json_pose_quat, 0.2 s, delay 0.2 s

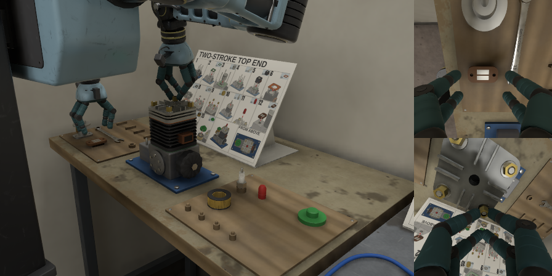R 425 74 194, 16 7 -98, -28 96 2, 7, tips 19 -10 130, 19 13 131, -19 4 130, -19 -6 130. L 359 360 63, 0 0 -100, 98 -21 0, 64, tips 18 40 131, 19 -40 131, -19 -40 131, -19 40 131. Base. Camera -278 -561 412, 74 57 -34, 61 -79 0
{"right": {"position": [0.425, 0.074, 0.194], "rotation": [0.086, -0.142, 0.986, 0.021], "gripper": 0.007, "thumb": [0.019, -0.010, 0.130], "index": [0.019, 0.013, 0.131], "middle": [-0.019, 0.004, 0.130], "ring": [-0.019, -0.006, 0.130]}, "left": {"position": [0.359, 0.360, 0.063], "rotation": [0.001, 0.777, 0.630, -0.001], "gripper": 0.064, "thumb": [0.018, 0.040, 0.131], "index": [0.019, -0.040, 0.131], "middle": [-0.019, -0.040, 0.131], "ring": [-0.019, 0.040, 0.131]}, "base": [0.000, 0.000, 0.000]}

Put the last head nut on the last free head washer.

{"right": {"position": [0.426, 0.071, 0.193], "rotation": [0.087, -0.068, 0.994, 0.014], "gripper": 0.000, "thumb": [0.019, -0.005, 0.128], "index": [0.019, 0.001, 0.127], "middle": [-0.019, -0.003, 0.126], "ring": [-0.019, 0.002, 0.127]}, "left": {"position": [0.359, 0.360, 0.062]}}
